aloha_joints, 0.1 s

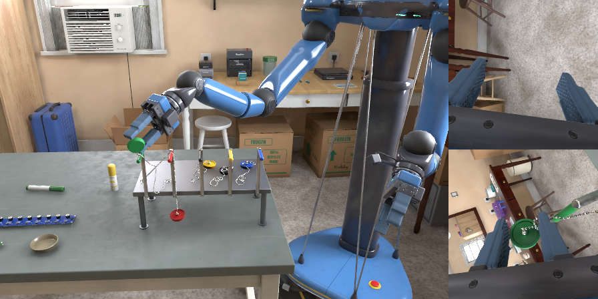R joints 7 52 65 9 -55 -99, 883 -288 306, 89 1 -45, -45 -1 -89, 39. L joints 4 4 122 3 -76 106, 591 240 138, 77 0 -64, -61 -34 -72, 94. Torso joints 584. Camera 1375 388 636, -71 -58 -40, -63 78 0
[0.072, 0.066, 2.123, 0.060, -1.319, 1.854, 1.00, 0.123, 0.913, 1.134, 0.150, -0.955, -1.720, 0.42, 0.584]

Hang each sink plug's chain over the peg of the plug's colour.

[0.072, 0.066, 2.124, 0.060, -1.320, 1.854, 1.00, 0.159, 0.993, 0.961, 0.200, -0.867, -1.780, 0.38, 0.583]
